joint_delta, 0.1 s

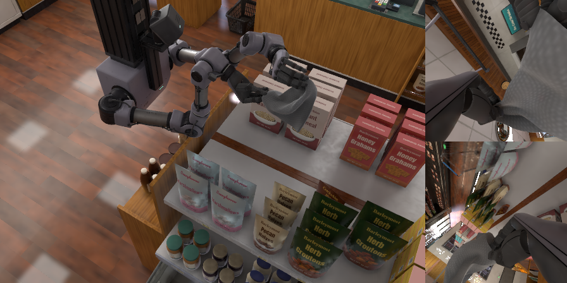R joints 80 -20 96 157 108 -6, 632 -64 1840, 97 1 25, 25 -7 -96, 0, tips 15 35 125, 21 51 126, 5 50 126, -11 47 122, -28 48 109. L joints 108 -18 36 41 -47 -93, 751 -73 1957, 98 -21 -3, 19 93 -31, 1, tips 15 -38 125, 21 -54 127, 5 -55 127, -11 -47 121, -28 -49 110. Torso joints 787. Base. Camera 924 -921 2736, -31 53 -79, 87 49 0

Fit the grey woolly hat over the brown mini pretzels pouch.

R500500500500500500499t505540479i498475487m500486492 L500500500500500500499t506459477i498526487m500514492r500500500l500500500 B540500499
